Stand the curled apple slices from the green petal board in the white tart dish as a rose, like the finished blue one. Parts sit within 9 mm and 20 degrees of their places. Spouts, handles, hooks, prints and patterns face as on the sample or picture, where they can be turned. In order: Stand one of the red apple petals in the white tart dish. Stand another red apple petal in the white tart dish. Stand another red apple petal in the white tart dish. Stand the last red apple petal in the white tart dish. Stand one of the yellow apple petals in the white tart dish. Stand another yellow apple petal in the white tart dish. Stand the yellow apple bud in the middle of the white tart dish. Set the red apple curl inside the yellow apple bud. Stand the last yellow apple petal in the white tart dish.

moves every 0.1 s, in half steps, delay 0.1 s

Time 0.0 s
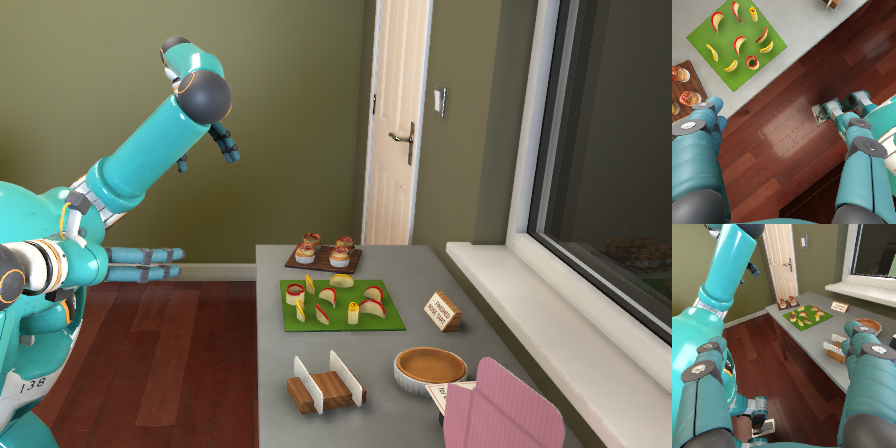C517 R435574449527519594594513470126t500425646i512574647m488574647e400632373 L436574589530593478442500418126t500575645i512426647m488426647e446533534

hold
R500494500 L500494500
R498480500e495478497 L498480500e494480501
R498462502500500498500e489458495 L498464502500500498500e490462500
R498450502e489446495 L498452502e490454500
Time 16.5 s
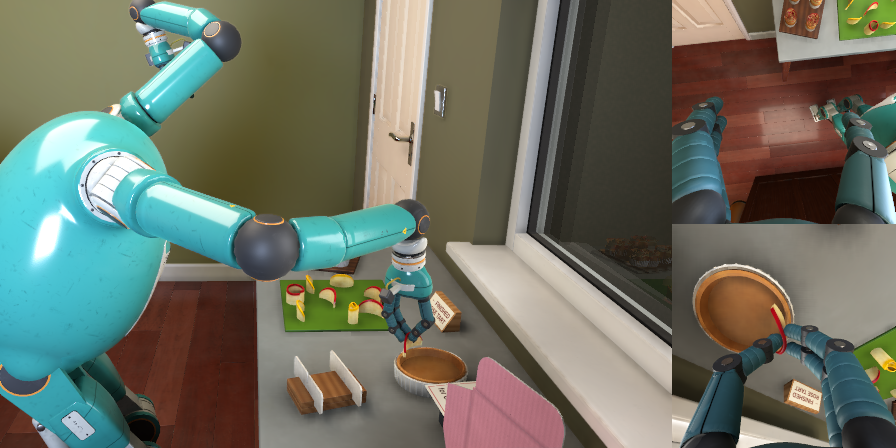C517 R542638522509599513418500558001t500491646i512508647m488508647e481577465 L399553685537593498497500400126t500575645i512426647m488426647e435513642

hold
R500506500498502500500
R500512498
R500518498
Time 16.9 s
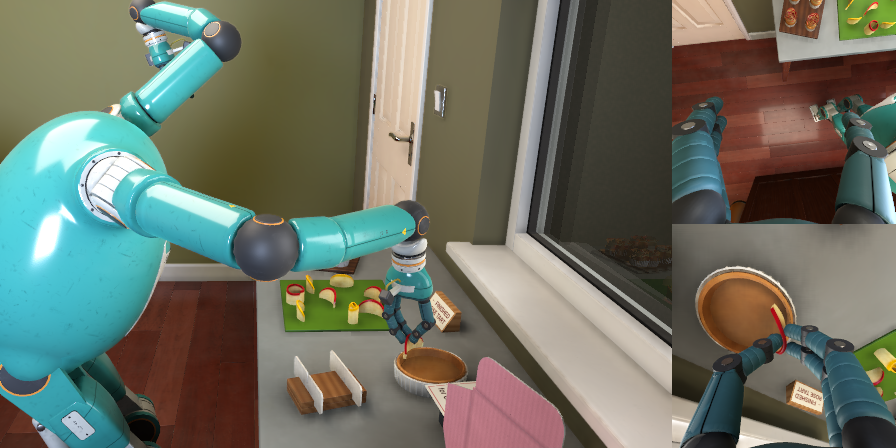C517 R542639521509599512419500558001t500491646i512508647m488508647e481577465 L399553685537593498497500400126t500575645i512426647m488426647e435513642

R500518500
R498518502
R498516502
R498512502
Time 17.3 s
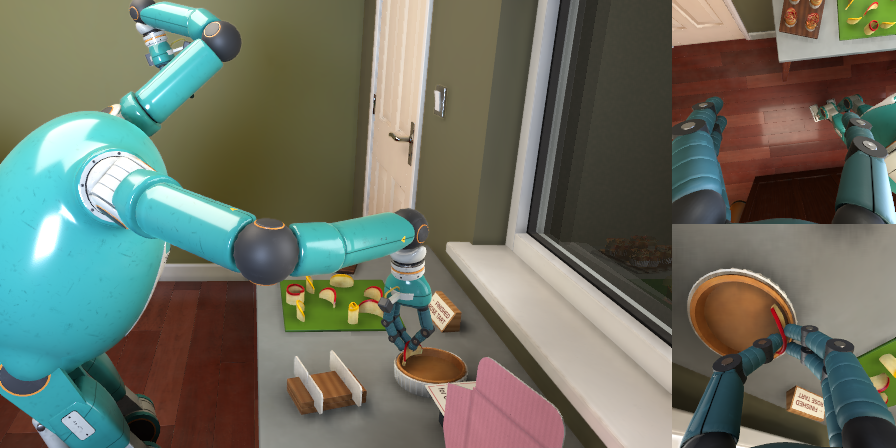C517 R542643521509599512419500558001t500491646i512508647m488508647e481578465 L399553685537593498497500400126t500575645i512426647m488426647e435513642

R500506502
R500504500
hold
hold
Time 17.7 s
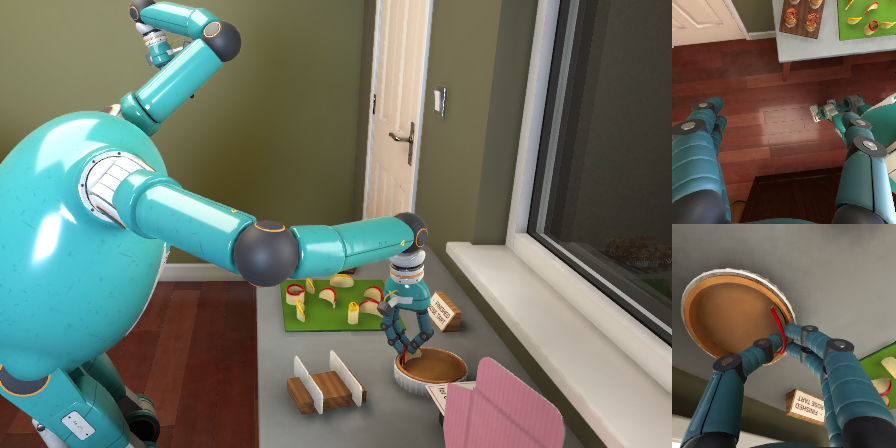C517 R541644522509599512419500558001t500491646i512508647m488508647e481579465 L399553685537593498497500400126t500575645i512426647m488426647e435513642

hold
Rt500501500i500499500m500499500
R500500500t500501500i500499500m500499500
Rt500498500i500502500m500502500
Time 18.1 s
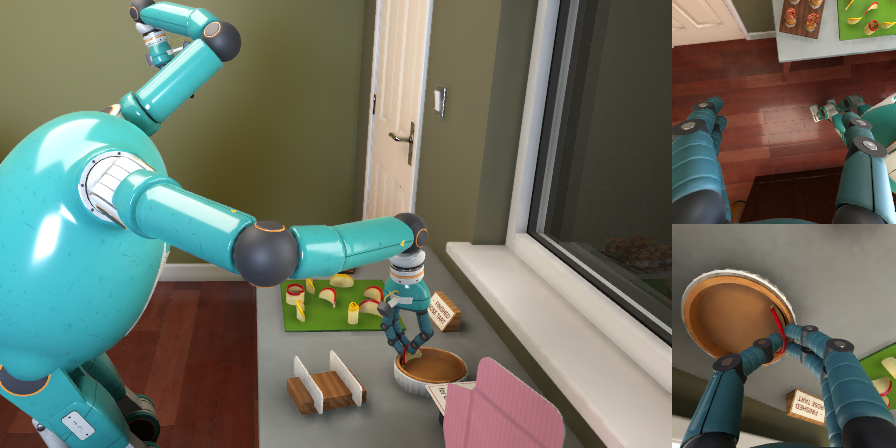C517 R541644522509599512419500558001t500490646i512509647m488509647e481579465 L399553685537593498497500400126t500575645i512426647m488426647e435513642

Rt500497500i500503500m500503500
Rt500497500i500504500m500504500
hold
Rt500497500i500503500m500503500
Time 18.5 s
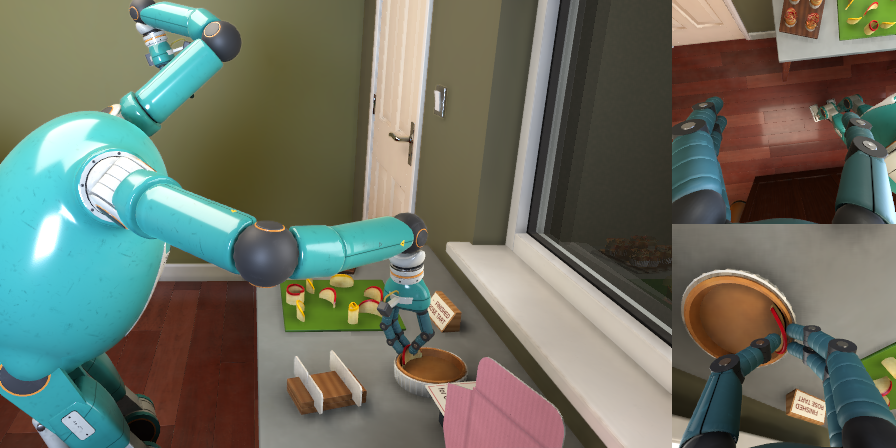C517 R541644522509599512419500558007t500487646i512512647m488512647e481579465 L399553685537593498497500400126t500575645i512426647m488426647e435513642

R500494500t500497499i500503499m500503499
R500484502500502500500
R497474512500512502500i500501500
R495472523500522502500
R492482537500530502500
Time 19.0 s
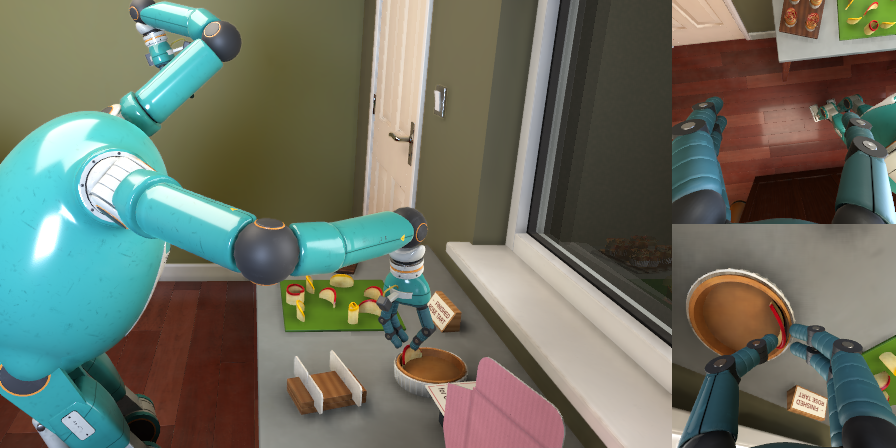C517 R541641523509599512421500561013t500485645i512514646m488514646e481578465 L399553685537593499497500400126t500575645i512426647m488426647e435513642

R489494549500534502500
R487502559500536502500
R486502564500536502500
R485502566500536502500
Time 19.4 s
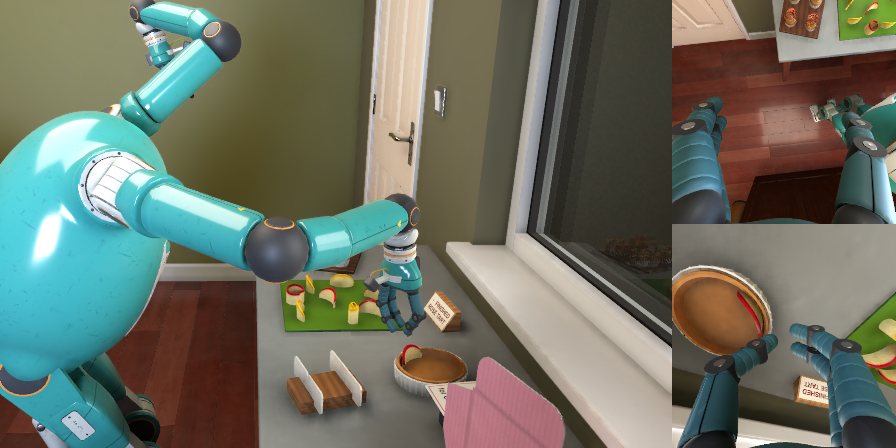C517 R539639533510599509439500579013t500484645i512514647m488515646e485580471 L399553685537593499497500400126t500575645i512426647m488426647e435513642

R485502566500536500500e525510546
R485504566500536500500e523506546
R486502564500536500500e522512550
R486504564500538500500
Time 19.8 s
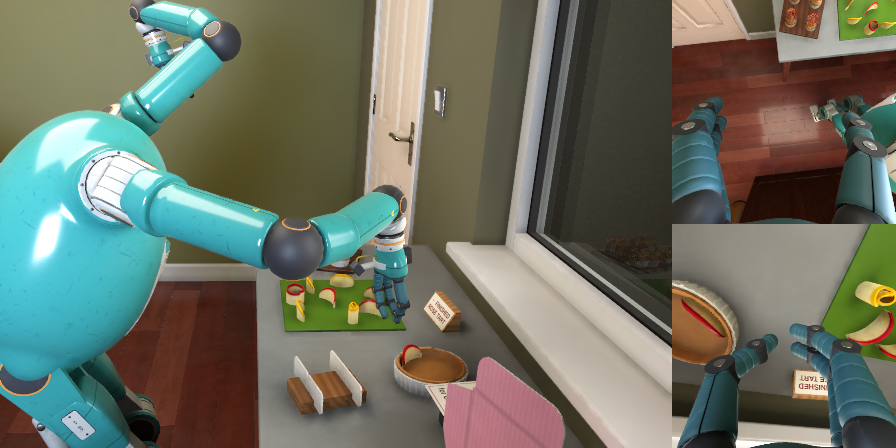C517 R536639547512599505462500593013t500484645i512514647m488515646e490582481 L399553685537593499497500400126t500575645i512426647m488426647e435513642

R485502566500538500500
R484504564500536500500
R486502564500536498500
R486502564500536498500
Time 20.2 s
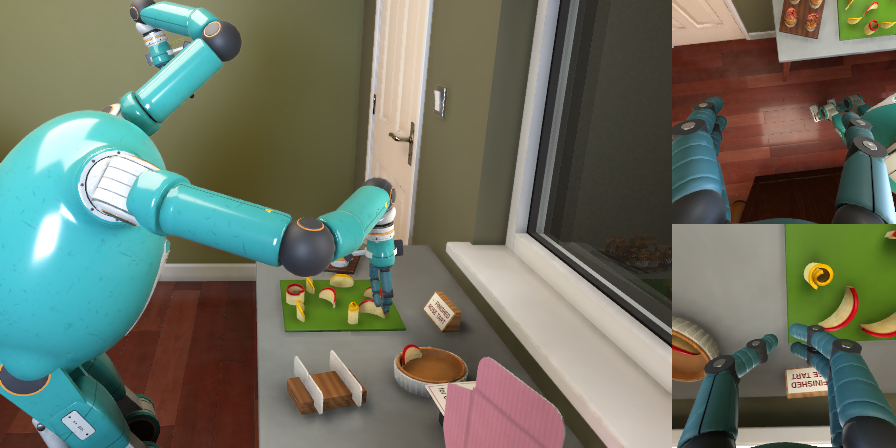C517 R532640561513599501490500599013t500484645i512514647m488515646e494586493 L399553685537593499497500400126t500575645i512426647m488426647e435513642

R486502564500536498500
R487502557500536498500
R489502549500534498500
R491502533500528498500
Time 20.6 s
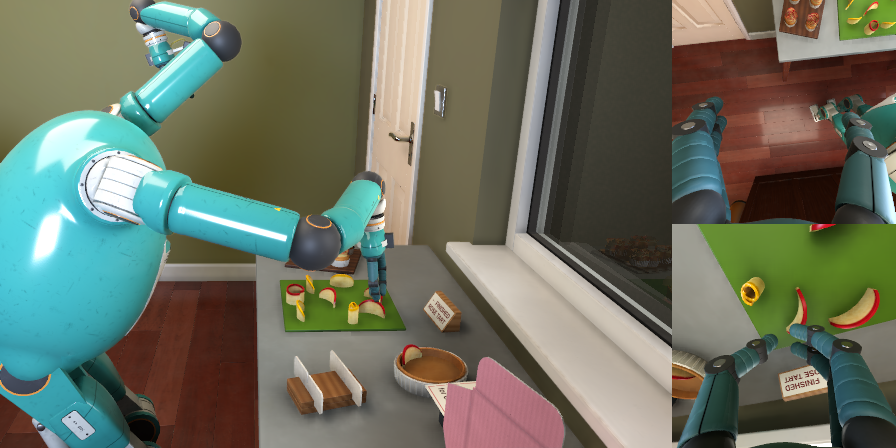C517 R529640575514599497517501599013t500484645i512514647m488515646e497589507 L399553685537593499497500400126t500575645i512426647m488426647e435513642

R496502520500520498500
R498500510500510498500
R500500502
hold
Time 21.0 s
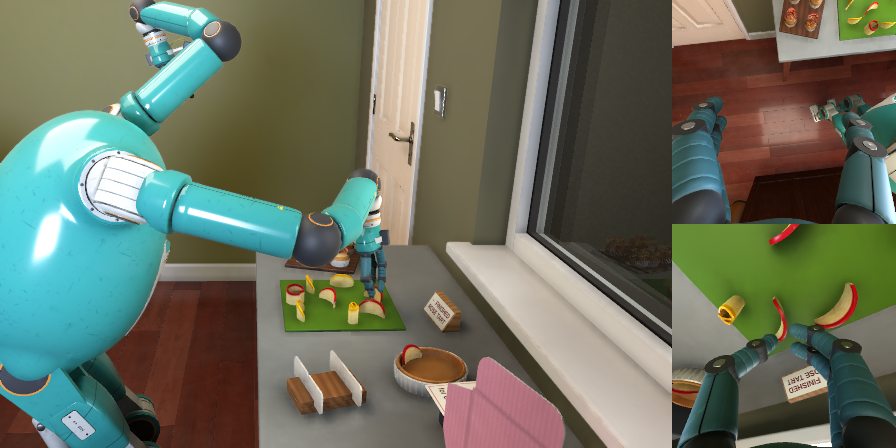C517 R528640580515599495533500595013t500484645i512514647m488515646e497590513 L399553685537593499497500400126t500575645i512426647m488426647e435513642

hold
hold
R500508500
R500514500
R500520500500500502500
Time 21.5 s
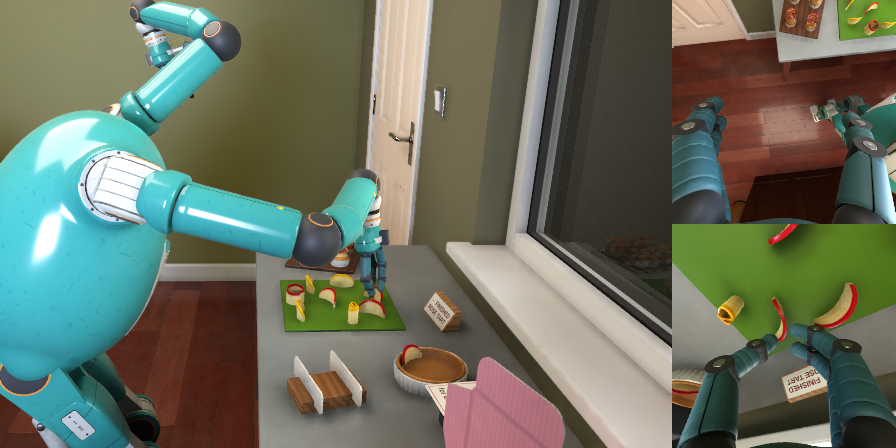C517 R528641580515599495532500595013t500484645i512514647m488515646e497590512 L399553685537593498497500400126t500575645i512426647m488426647e435513642

R500520500
R500518500
R500516500
R500514500
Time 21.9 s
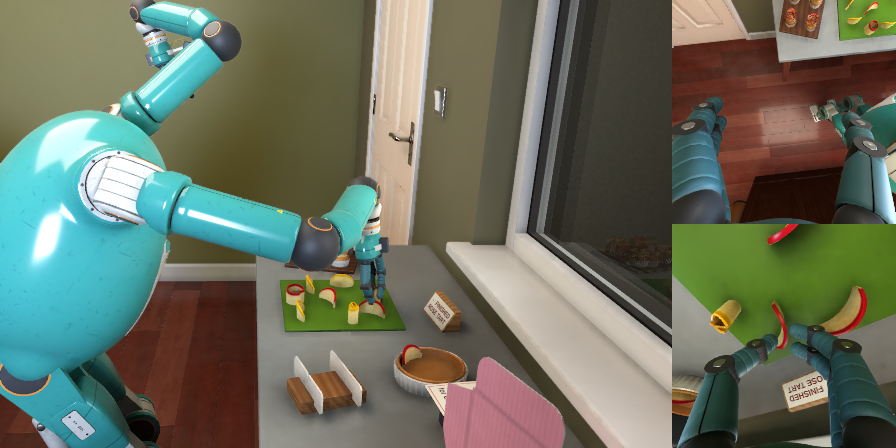C517 R528645580514599495532501595013t500484645i512514647m488515646e496592513 L399553685537593498497500400126t500575645i512426647m488426647e435513642

R500510500
hold
hold
hold
